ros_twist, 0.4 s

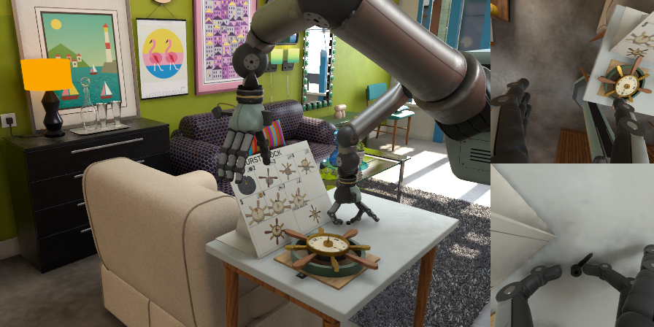R 500 -209 1, -4 -4 -100, -62 -78 6, 28, tips 0 -24 129, 23 102 129, 0 22 131, -23 103 129. L 478 365 351, 0 0 -100, 9 -100 0, 126, tips 0 76 145, 23 -74 147, 0 -74 147, -23 -74 147. Base. Camera -109 1091 640, 61 -74 -29, -77 -64 1

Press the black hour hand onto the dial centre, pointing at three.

right_twist: {linear: {x: 0.000, y: 0.001, z: 0.001}, angular: {x: 0.00, y: 0.00, z: 0.00}}
right_gripper: {position: 0.019}
right_thumb: {thumb_x: 0.000, thumb_y: 0.011, thumb_z: -0.002}
right_index: {index_x: 0.000, index_y: 0.000, index_z: 0.000}
right_middle: {middle_x: 0.000, middle_y: -0.013, middle_z: -0.001}
right_ring: {ring_x: 0.000, ring_y: 0.000, ring_z: 0.000}
left_twist: {linear: {x: 0.000, y: 0.000, z: 0.000}, angular: {x: 0.00, y: 0.00, z: 0.00}}
left_gripper: {position: 0.126}
left_thumb: {thumb_x: 0.000, thumb_y: 0.000, thumb_z: 0.000}
left_index: {index_x: 0.000, index_y: 0.000, index_z: 0.000}
left_middle: {middle_x: 0.000, middle_y: 0.000, middle_z: 0.000}
left_ring: {ring_x: 0.000, ring_y: 0.000, ring_z: 0.000}
cmd_vel: {linear: {x: 0.000, y: 0.000}, angular: {z: 0.000}}
